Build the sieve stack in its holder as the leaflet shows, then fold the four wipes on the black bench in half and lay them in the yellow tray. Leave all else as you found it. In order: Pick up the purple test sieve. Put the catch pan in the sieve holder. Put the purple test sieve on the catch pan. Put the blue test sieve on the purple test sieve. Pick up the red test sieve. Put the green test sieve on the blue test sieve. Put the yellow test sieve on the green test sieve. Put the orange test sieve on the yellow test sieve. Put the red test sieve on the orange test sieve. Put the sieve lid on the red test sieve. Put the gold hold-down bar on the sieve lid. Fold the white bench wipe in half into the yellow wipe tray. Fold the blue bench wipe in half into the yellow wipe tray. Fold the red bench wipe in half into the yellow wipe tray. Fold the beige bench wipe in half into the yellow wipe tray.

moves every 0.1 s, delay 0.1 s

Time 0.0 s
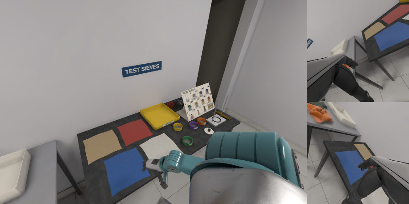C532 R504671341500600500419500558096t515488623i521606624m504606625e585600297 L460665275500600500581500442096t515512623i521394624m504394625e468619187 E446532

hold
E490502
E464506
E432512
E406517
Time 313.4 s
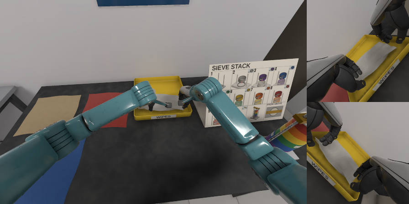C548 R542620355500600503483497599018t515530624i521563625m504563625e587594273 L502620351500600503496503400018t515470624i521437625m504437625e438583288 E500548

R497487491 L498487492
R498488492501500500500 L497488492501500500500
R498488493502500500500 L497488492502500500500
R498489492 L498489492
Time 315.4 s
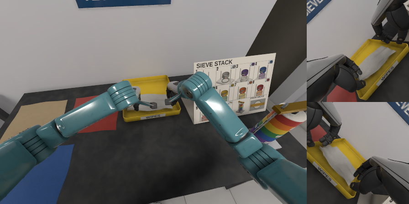C548 R525610351498600508474492596018t515530624i521563625m504563625e580594277 L486610343500600509506509401018t515470624i521437625m504437625e423583283 E500548

R488500501 L489499499500498500500 B500498490
R493500500500499500500 L494500499 B500499494
hold
hold
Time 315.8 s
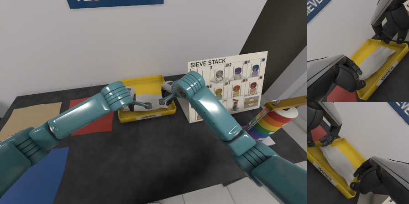C548 R520610351498600508472492596018t515530624i521563625m504563625e576593278 L481610342499600509508509401018t515470624i521437625m504437625e420583282 E500548

hold
R500500500 L498500506500501501500t500505500i500495500m500495500
L495500513500503501500t500511500i500489500m500489500
L494501518499504502500t500513500i500487500m500487500
L493501519499504502500t500510500
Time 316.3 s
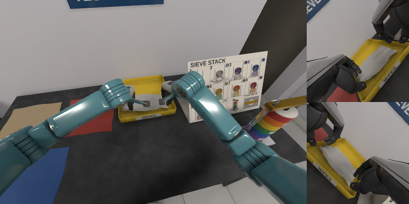C548 R520610351498600508472492596018t515530624i521563625m504563625e576593278 L480610346498600508505508400032t515477624i521429625m504429625e420582282 E500548

L493502521500504502500i500495500m500495500
L491504523500505503500
L490505525500506503500
L489506526499507504500
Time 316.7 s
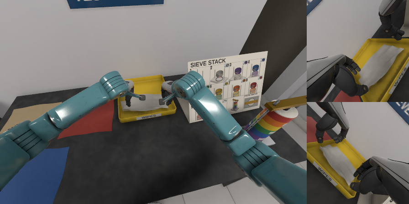C548 R520610351498600508472492596018t515530624i521563625m504563625e576593278 L477611354495600508499508400046t515484624i521422625m504422625e420580285 E500548

L488508526499508504500
L488510526499508504500
L487513525500508504500
L487515524500508504500
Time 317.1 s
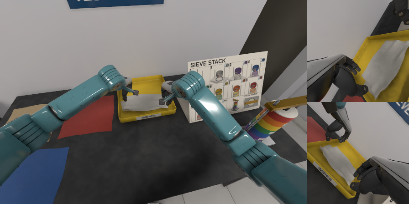C548 R520610351498600508472492596018t515530624i521563625m504563625e576593278 L471615366489599506486505401047t515484624i521422625m504422625e421576287 E500548

L488519522499509504500
L488523519499508504500
L491524513499507504500
L494522509500506503500
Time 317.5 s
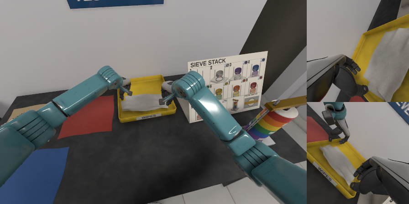C548 R520610351498600508472492596018t515530624i521563625m504563625e576593278 L466623375484599506475502403047t515484624i521422625m504422625e424574290 E500548

L496519505
L497518502500501500500
L498516501
L499515501e503501500
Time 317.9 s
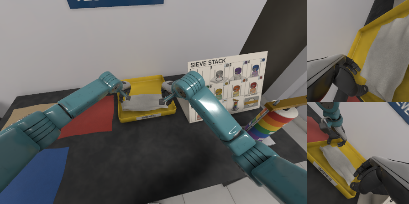C548 R520610351498600508472492596018t515530624i521563625m504563625e576593278 L464632377482598506469501405047t515484624i521422625m504422625e427576290 E500548

L500509500
hold
L500500500
hold
hold
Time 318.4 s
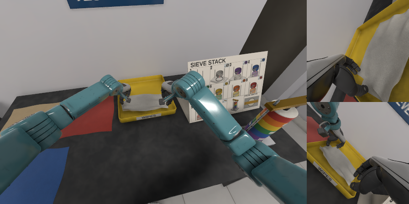C548 R520610351498600508472492596018t515530624i521563625m504563625e576593278 L464635377482598507469501405047t515484624i521422625m504422625e428576290 E500548

L500502499
L501504498
L500505499
L500503500
L500503500
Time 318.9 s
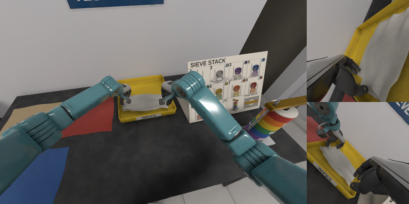C548 R520610351498600508472492596018t515530624i521563625m504563625e576593278 L464637377482598507469501405047t515484624i521422625m504422625e428577290 E500548

hold
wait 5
L499503499499501501500t500494500i500505500m500505500
L499503499499502501500t500488500i500511500m500511500
L500503499499502500500t500488500i500512500m500512500
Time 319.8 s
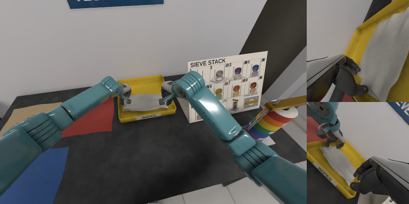C548 R520610351498600508472492596018t515530624i521563625m504563625e576593278 L464637377482598507469501405045t515483624i521423625m504423625e428577290 E500548

L499503498499502500500t500489500i500512500m500511500
L499504498t500498500i500502500m500501500
L499504498499502500500t500494498i500504499m500502499
L499504498499502500500t501491497i500506498m500503498
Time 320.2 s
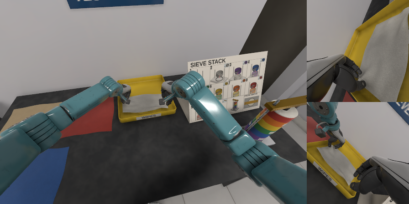C548 R520610351498600508472492596018t515530624i521563625m504563625e576593278 L464637377483598508466502406020t515471624i521435625m504436625e427577289 E500548

L500503498499502501500m500504499
L499503498499502501500
L499502498500502500500t500498500
L499502498500502500500
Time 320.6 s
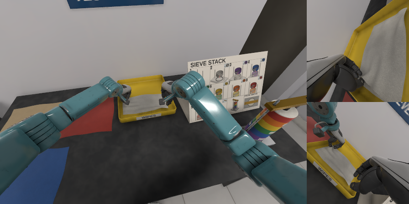C548 R520610351498600508472492596018t515530624i521563625m504563625e576593278 L464637377483598508463501407008t516463622i520440624m504438624e427577289 E500548

Lt500499500i500501500m500501500
L500502499499501500500i500502500
Lt500498500m500502500
hold
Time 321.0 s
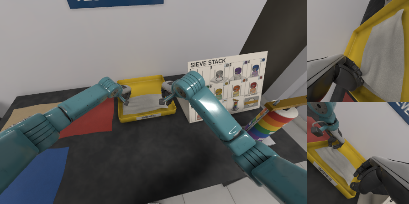C548 R520610351498600508472492596018t515530624i521563625m504563625e576593278 L464637376483598508461501408006t516462622i520441623m504439624e426577289 E500548

L499502500i500501500
Lt499500500
Lt499502501i500499501
Lt499504501i501498501
L499500500t499504502m500499501
L499499500t500504501
Li500498501
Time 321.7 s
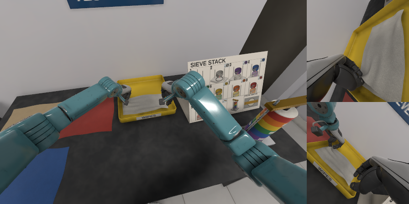C548 R520610351498600508472492596018t515530624i521563625m504563625e576593278 L464637376483598508461501408007t515464623i521442624m504440624e426577289 E500548

L500499500m500501500
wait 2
L500499500m500499500
L500498500t500503501i500497501m500497501
Lt500507501i500494501m500493501
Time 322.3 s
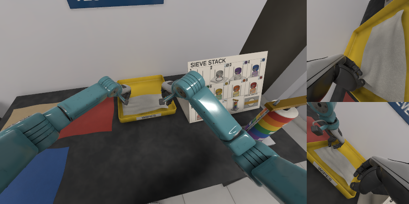C548 R520610351498600508472492596018t515530624i521563625m504563625e576593278 L464636376483598508461501408011t515466624i521440625m504440625e426577289 E500548

L500498500t500509500i500492500m500492500
L500493499t500507500m500493500
L501486499i500496500
L501481498500499500500
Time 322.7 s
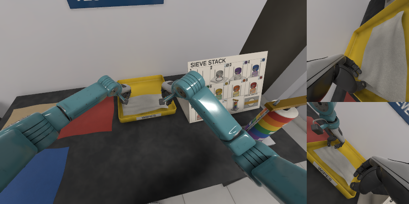C548 R520610351498600508472492596018t515530624i521563625m504563625e576593278 L464635376483598508461501408026t515474624i521433625m504432625e425576289 E500548

L501479495500498500500
L502478489501494498500
L505478483501489496500
L508478474500487495500
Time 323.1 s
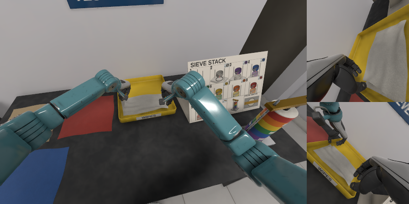C548 R520610351498600508472492596018t515530624i521563625m504563625e576593278 L465626373484598508465502406029t515475624i521431626m504431626e421575288 E500548

L510478468500486495500
L510481465501485495500
L510484465501485495500e494506492
L510486467501486495500e497506494
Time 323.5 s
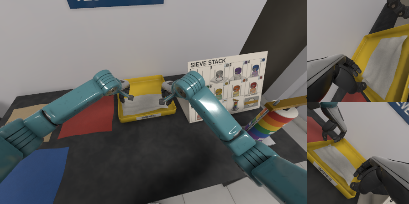C548 R520610351498600508472492596018t515530624i521563625m504563625e576593278 L469617361490599507486506401030t515475624i521431626m504431626e416578284 E500548

L509489470501487496500e500507494
L507492473501488496500e502508495
L506494476500490496500
L506496480500492497500
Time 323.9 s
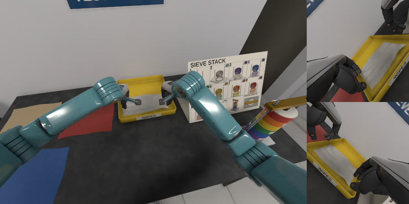C548 R520610351498600508472492596018t515530624i521563625m504563625e576593278 L473611348496600508506509401030t515475624i521431626m504431626e415581281 E500548

L505497484500494498500
L503499490500497499500
L501500497500499500500
hold
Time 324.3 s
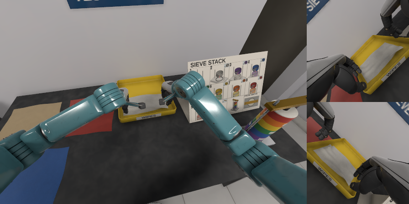C548 R520610351498600508472492596018t515530624i521563625m504563625e576593278 L475610341499600509515509402030t515475624i521431626m504431626e416584280 E500548

L500500500
hold
B498505501
B496514504
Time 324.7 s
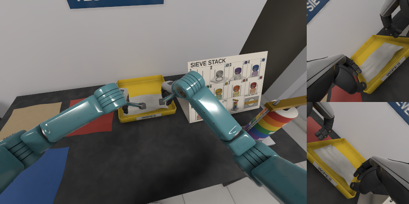C548 R520610351498600508472492596018t515530624i521563625m504563625e576593278 L475610341498600509515509402030t515475624i521431626m504431626e416584280 E500548

B493524508
B490534511
B487542513
B485549516
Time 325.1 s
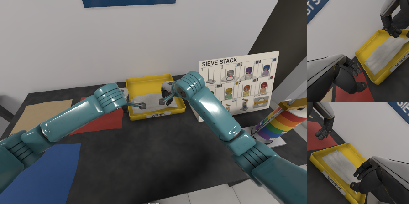C548 R520610351497600508472492596018t515530624i521563625m504563625e579593278 L475610340498600509515509402030t515475624i521431626m504431626e419584281 E500548

B483554518
B482559519
B481561520
B481562520
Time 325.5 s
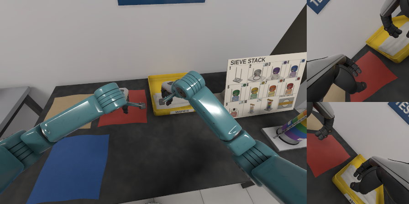C548 R520610351498600508472492596018t515530624i521563625m504563625e580593278 L475610341498600509515509402030t515475624i521431626m504431626e420584281 E500548

B481562520
B481561519
B482557518
B484552517
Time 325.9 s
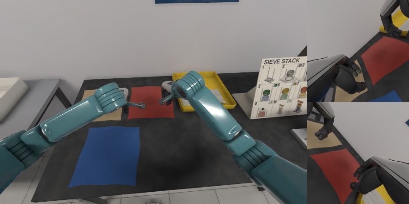C548 R520610351498600508472492596018t515530624i521563625m504563625e580593279 L475610341498600509515509402030t515475624i521431626m504431626e420584281 E500548

B486545515
B488538513
B491530510
B494521507
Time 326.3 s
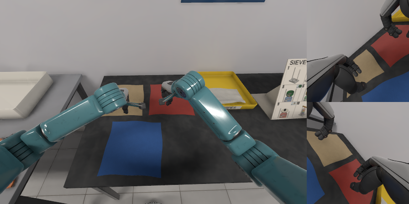C548 R520610351498600508472492596018t515530624i521563625m504563625e579593278 L475610341498600509515509402030t515475624i521431626m504431626e418584281 E500548

B497510503
hold
hold
hold
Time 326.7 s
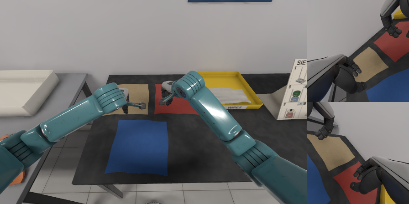C548 R520610351498600508472492596018t515530624i521563625m504563625e576593278 L475610341498600509515509402030t515475624i521431626m504431626e416584280 E500548

hold
hold
hold
R499500494500501500500t500497500i500503500m500503500 L499501496500501500500t500502500i500498500m500498500
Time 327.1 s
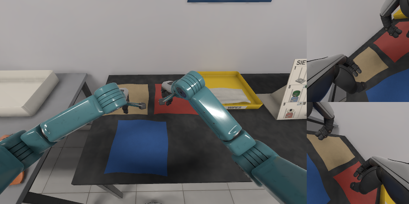C548 R520610351498600508472492596018t515530624i521563625m504563625e576593278 L475610341498600509515509402030t515475624i521431626m504431626e416584280 E500548

R497500488500502500500t500492500i500509500m500508500e505501498 L497503492500502500500t500508500i500492500m500493500
R495501485499503500500t500487500i500514500m500513500e508499500 L496504490499503500500t500513500i500487500m500487500
R495502485499503500500t500483500i500516500m501516500e504500498 L496504490499504500500t500517500i500484500m500484500
R495503483499503500500t500482500i500517500m501517500 L497504489499504500500t500517500i500484500m500484500
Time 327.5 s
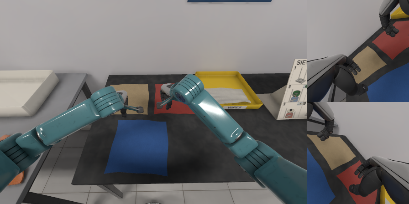C548 R518610346498600508475492596038t515521624i521574626m504574625e578593278 L474611337498600508512508401049t515484624i521421626m504421626e414584278 E500548

R494504480499503500500t500483500i500516500m500516500 L496506487499504500500
R494505478499504500500 L496508485499505500500
R494507477499505500500 L495509484499506500500
R493509475499505499500 L495510483499506499500
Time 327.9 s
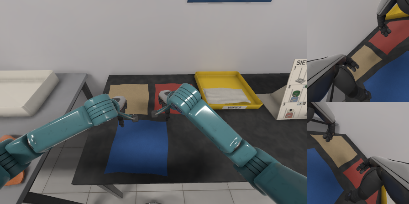C548 R516612337498600507480493598075t515502625i521592626m504591626e577596274 L472614331499600507505507400076t515499624i521408626m504408626e409585274 E500548

R493511474499505499500 L495511483499506500500
R494513475499505500500 L496513483498507500500
R495514476499505500500 L496513484498507500500
R496515478498506499500 L497514485498507500500
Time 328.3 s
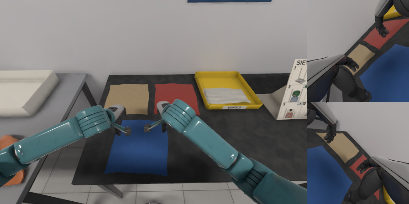C548 R514617326499600506488494599076t515501624i521592626m504592625e575601268 L470619324500600505495505400076t515499624i521408626m504408626e403586268 E500548

R497514479498506500500 L498514485498506500500
R497514481499504500500 L499514487499504500500
R498514484499503500500e501506490 L499514488
R499515486e502504492 L499513490499500500500
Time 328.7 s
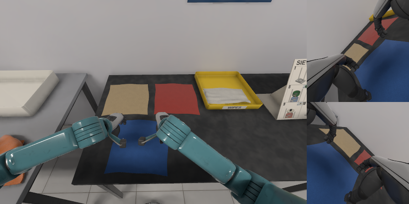C548 R513622319499600504495496600077t515501624i521592626m504592625e574605261 L469624318500600503488503401076t515499624i521408626m504408626e399586263 E500548

R499515489499501499500 L499512492
R499515490 L499511494499500500500
R500514492499500500500 L500511494
R500513493 L500509495
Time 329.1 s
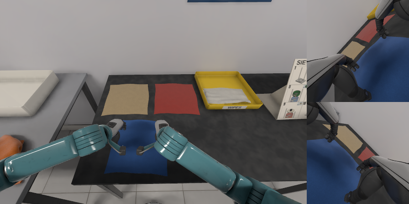C548 R512629313500600503497497600077t515501624i521592626m504592625e575607257 L469630314500600502487502401076t515499624i521408626m504408626e399587260 E500548

R500511494499500500500 L500508496499500500500
R500506497 Le499498500
L500502499
hold
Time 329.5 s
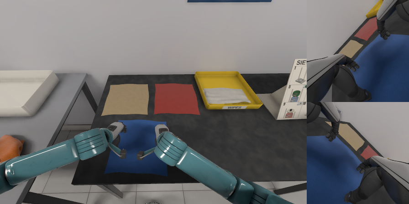C548 R512633311500600502497498600077t515501624i521592626m504592625e576608255 L469633313500600501487501401076t515499624i521408626m504408626e398588258 E500548

hold
R500502500 L500502500
R500504501 L500504501
R500506501 L501506501
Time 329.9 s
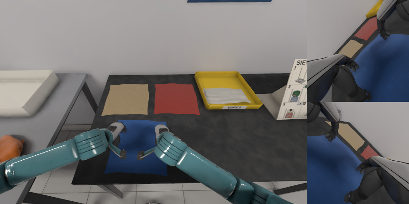C548 R512634311500600501497499600077t515501624i521592626m504592625e576608254 L469634313500600501487501401076t515499624i521408626m504408626e398588258 E500548

R500507501 L501507500
R500507500 L500507500
R500507500 L499507500501500500500
R500506500 L500507500
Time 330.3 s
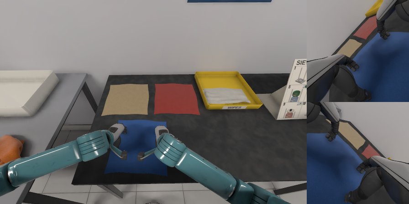C548 R512637311500600501497499600077t515501624i521592626m504592625e576608254 L469637313500600501487501401076t515499624i521408626m504408626e399589258 E500548

R500505500 L500505500
L500503500
hold
Rt500501500
Lt500499500
hold
Rm501501500 Lm501499499
Rt500503500i500498500m501497500 Lt500497500i500502500m501502500
R500502500t500509500i500493500m500492500 Lt500491500i500507500m500508500
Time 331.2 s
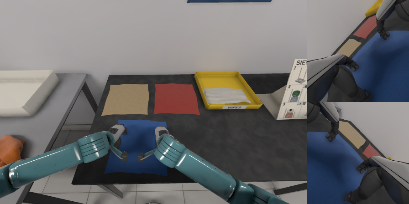C548 R512638311500600502497498600077t515501624i521592626m504592625e576608253 L469638313500600502487502401076t515499624i521408626m504408625e399589257 E500548

R500503500t500512500i500489500m500488500 Lt500487500i500511500m500512500
Rt500513500i500489500m500488500 L500503501500500500500t500487500i500511500m500512500
R500503500499500500500t501500500i500489500m500488500 Lt500499500i500511500m500512500
Rt501501500i500494500 L499503501t501498500i500500499m500501500
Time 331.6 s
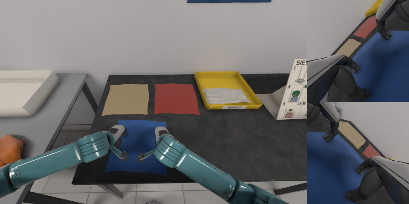C548 R512638312500600502497498600060t515506624i521581626m504583625e576608253 L469638314500600501487501401060t514494624i521419626m504418625e399589257 E500548

Rt501506500i500498499m500498499 Lt501492500i500503499m500501499
Rt501513500i500497499m500497499 L499502499499500500500t501486500i500505499m500502499
Rt501516499i500495499m500496499 Lt501484500i500507500m500504500
Rt501515500i500495500m500496500 Lt501486499i500506500m500504500
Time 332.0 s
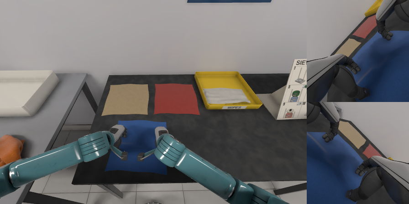C548 R512638311500600501497499600053t515509624i521575625m504579625e576608254 L469638313500600500487500401052t515490624i521424625m504422625e399589258 E500548

R501502502500500500500t501514499i500495500m500496500 Lt501486499i500505500m500504500
R501502502t501514499i500496500m500496500 Lt501488498i500505499m500505499
Rt501513498i500495499m500495499 Lt501489499i500505499m500506499
Rt501511498i500494499m500495499 Lt501491499i500505499m500505500
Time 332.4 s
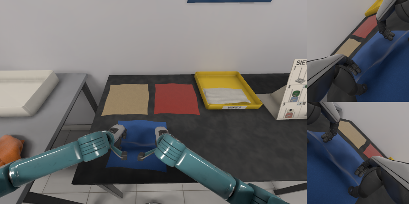C548 R512638311500600500496500600037t515519624i521570625m504574625e576608253 L469638313500600500487500401035t515479623i521431624m504427624e399589257 E500548

Rt501509499i500494499m500495500 Lt500492499i500504500m500504500
R500502501500500500500m500496500 Lt500492499i500504500m500504500
Rt500502500i500498500 Lt499504501i500494501m500497501
Rt500500501i500500501 Lt499506502
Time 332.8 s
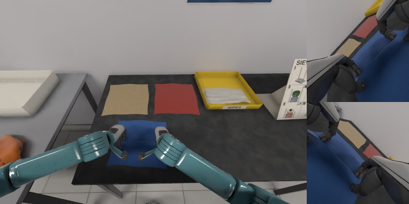C548 R512638311500600500496500600024t516528623i521564624m504569624e576608253 L469638313500600500487500401024t515474623i521436624m504432624e399589257 E500548

Rt500499501m500498501 Lt499507502i500493501
Rt500498501i500501501 L500502500499500500500t499507502
Rm500499501 Lt499507501
Rm500498500 Lt500508501
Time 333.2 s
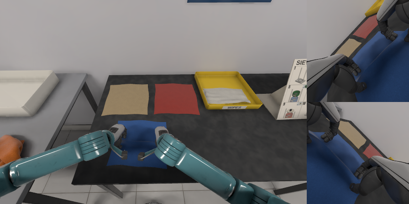C548 R512638311500600500496500600023t516527624i521563625m504567625e576608253 L469638314501600500487500401033t515476625i521428625m504428625e399589258 E500548

R500500500 L500500500500500500500
Ri500500501 Lt500508500
Rt499499500
hold
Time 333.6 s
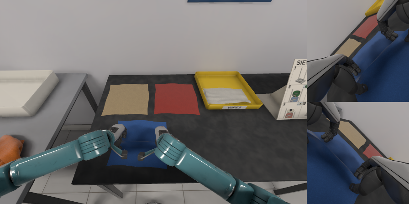C548 R512638311500600500496500600023t516526624i521563625m504566625e576608253 L469638314501600500487500401039t515482625i521428625m504428625e399589258 E500548

Rt500501500i500499500m500499500 Lt500499500
Rt500497501i500508500m500505501 Lt500496500
Rt500495501i500512500m500507501 Lt500495500
Ri500513499
Rt500496500i500510500m500504500
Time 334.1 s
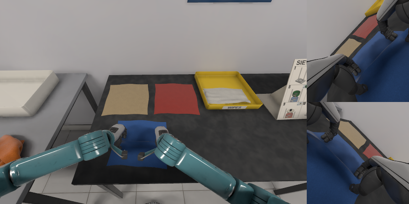C548 R512638311500600500496500600026t515525624i521566625m504567625e576608253 L469638314501600500487500401039t515482625i521428625m504428625e399589258 E500548

Rt500496500i500501500m500503500
Rt500504500i500497501m500497500 Lt500496500i500503500m500503500
R500501499t500505500m500495500 L500500499t500494500i500504500m500505500
R500501498i500495500 Li500504500
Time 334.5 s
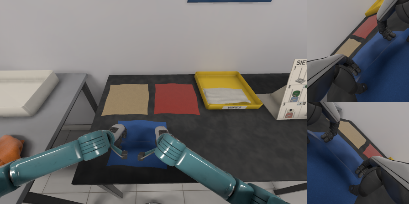C548 R512638311500600500496500600036t515522624i521575625m504571625e576608253 L469638314501600500487500401035t515479625i521428625m504428625e399589258 E500548

Rt500505500i500494500m500495500 L500501499t500494500i500504500m500505500
Rt500504500i500493500m500495500 Lt500494500i500504500m500505500
Rt500504500i500493500m500495500 Li500504500m500505500
Rt500504500i500492499m500495500 Lt500493499i500504500m500505500
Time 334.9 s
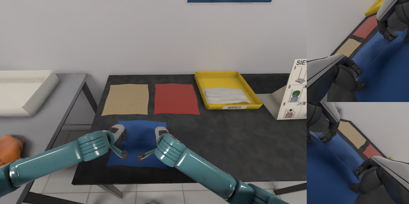C548 R512638311500600500497500600026t515528625i521572626m504565625e576608253 L469638313501600500487500401025t515474625i521433625m504434625e399589257 E500548

Rt500504500i500491499m500495500 Lt500492499i500504500m500505500
Rt500504500i500492499m500495500 Li500504500m500505500
Rt500505500i500494500m500495500 Lt500494500i500504500m500505500
Rt500505500i500495500m500495500 Lt500495500i500505500m500505500
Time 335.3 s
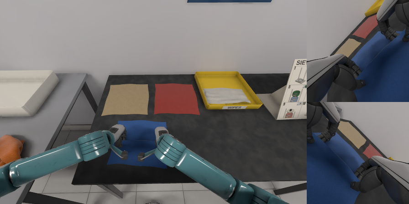C548 R512638311500600500496500600013t515532625i521563625m504558625e576608253 L469638313501600500487500401013t515468625i521439625m504441625e399589258 E500548

Rt500506500i500495500m500495500 Lt500494500i500505500m500505500
Rt500507499i500494500m500495500 Lt500492499i500505500m500505500
Rt500503499i500494500m500495500 Lt500495499i500505500m500505500
Ri500494500m500494500 Lt500498499i500505500m500506500
